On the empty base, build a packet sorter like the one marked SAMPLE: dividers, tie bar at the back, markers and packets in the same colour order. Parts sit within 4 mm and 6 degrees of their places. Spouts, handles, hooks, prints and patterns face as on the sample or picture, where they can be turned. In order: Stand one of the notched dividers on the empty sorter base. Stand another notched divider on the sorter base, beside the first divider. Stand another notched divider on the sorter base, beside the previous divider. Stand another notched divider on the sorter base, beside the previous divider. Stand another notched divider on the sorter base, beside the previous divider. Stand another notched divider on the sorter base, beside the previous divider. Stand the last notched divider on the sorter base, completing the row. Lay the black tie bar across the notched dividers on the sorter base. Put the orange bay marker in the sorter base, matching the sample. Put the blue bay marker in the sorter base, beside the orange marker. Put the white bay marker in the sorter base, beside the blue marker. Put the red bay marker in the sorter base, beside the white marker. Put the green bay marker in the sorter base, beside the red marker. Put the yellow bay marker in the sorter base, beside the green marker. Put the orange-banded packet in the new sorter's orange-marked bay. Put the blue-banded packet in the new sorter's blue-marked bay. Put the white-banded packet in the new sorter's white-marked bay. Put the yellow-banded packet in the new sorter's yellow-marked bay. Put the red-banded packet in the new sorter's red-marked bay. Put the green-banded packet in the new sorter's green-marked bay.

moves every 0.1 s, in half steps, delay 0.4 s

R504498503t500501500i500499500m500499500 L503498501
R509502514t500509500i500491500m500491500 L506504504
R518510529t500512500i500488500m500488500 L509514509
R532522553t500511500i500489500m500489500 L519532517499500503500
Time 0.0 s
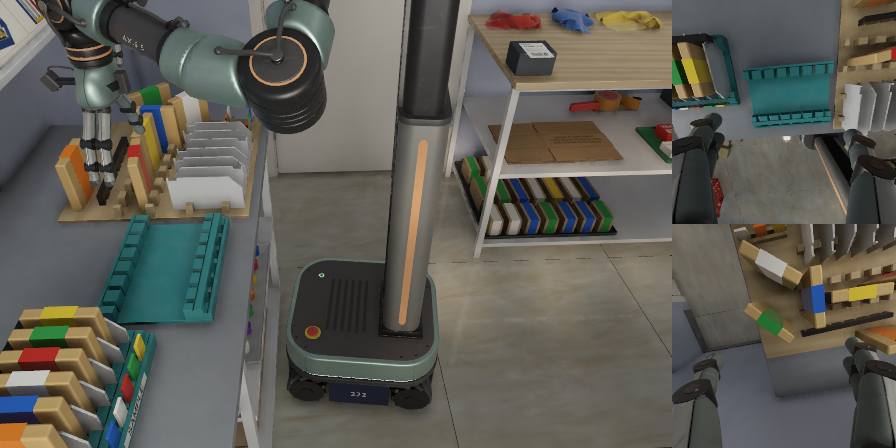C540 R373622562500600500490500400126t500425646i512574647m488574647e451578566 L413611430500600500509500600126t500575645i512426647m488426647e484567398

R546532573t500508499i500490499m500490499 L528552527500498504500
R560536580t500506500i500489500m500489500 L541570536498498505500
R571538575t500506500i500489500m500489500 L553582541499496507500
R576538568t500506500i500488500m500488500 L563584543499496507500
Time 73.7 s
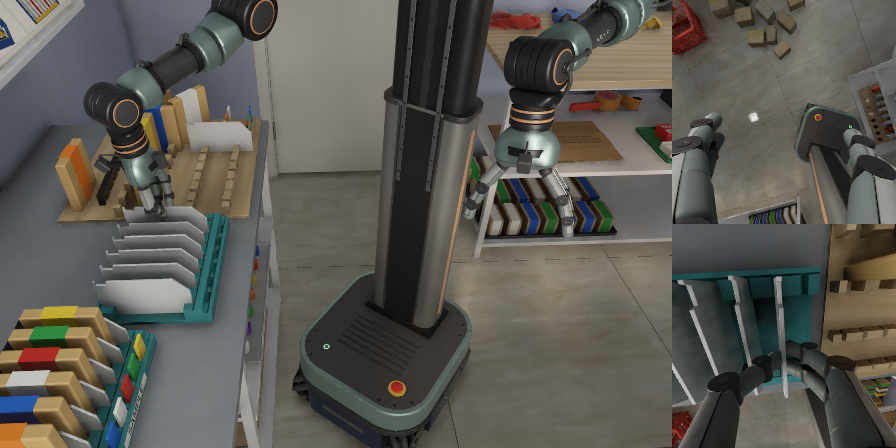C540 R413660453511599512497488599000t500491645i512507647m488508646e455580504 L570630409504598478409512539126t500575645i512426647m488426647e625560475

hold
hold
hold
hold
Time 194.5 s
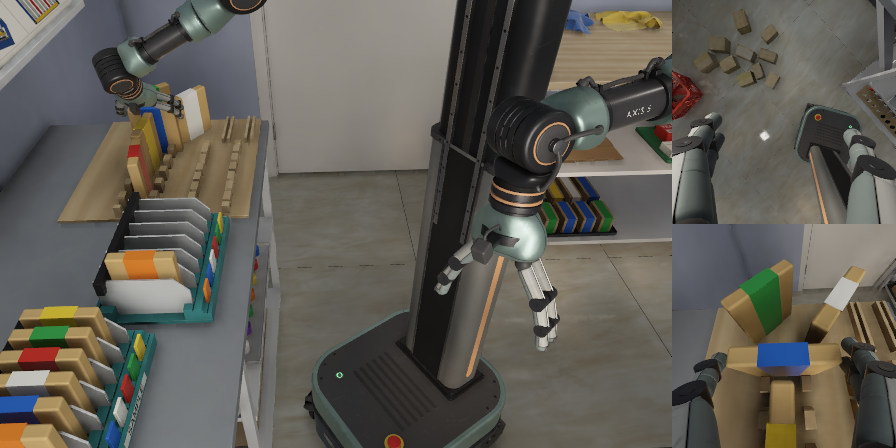C540 R385654542496574567600500505117t500432646i512567647m488566647e454568510 L549629363496598478428512568126t500575645i512426647m488426647e624560406

Rt500499500i500501500m500500499
Rt500504502i500498501m500497501
Rt500509502i500494501m500494501
Rt500512502i500491501m500491502
hold
Rt500511501i500490501m500489501
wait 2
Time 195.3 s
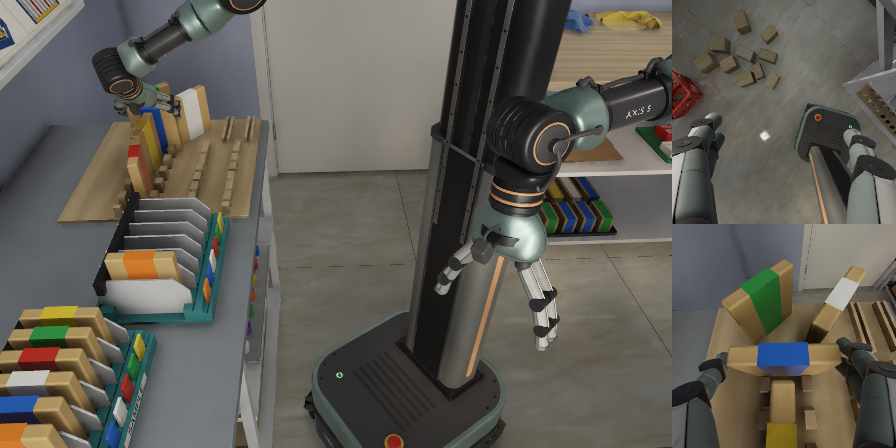C540 R385654542496574567600500505109t500436646i512563647m488562647e454568510 L549629363496598478428512568126t500575645i512426647m488426647e624560406

R501472502
R503446501
R504420500500504500500
R510410498500512500500
R519412493499534498500
R532428489497558495500
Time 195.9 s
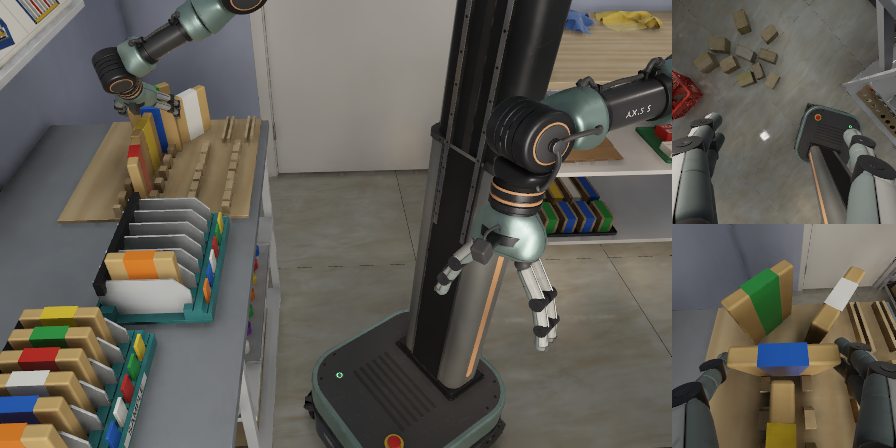C540 R385651542496574567600500506108t500436646i512562647m488561647e457569515 L549630363496598478428512568126t500575645i512426647m488426647e624560406

R541452485497580493500
R550470483494596492500
R557488480492604493500
R560496483492608493500
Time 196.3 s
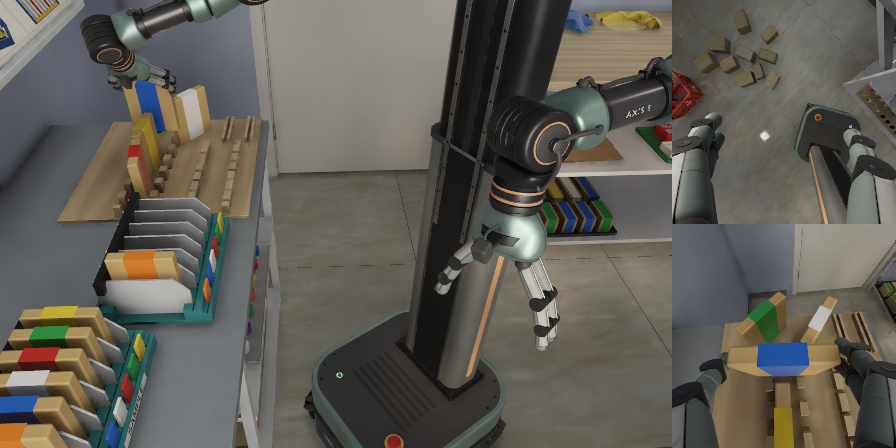C540 R388634541507575566600500490108t500436646i512562647m488561646e456566521 L549629363496597478428512568126t500575645i512426647m488426647e624560406

R565502483491610495500
R562502482492604497500
R558502482493594499500
R551502481494580501500
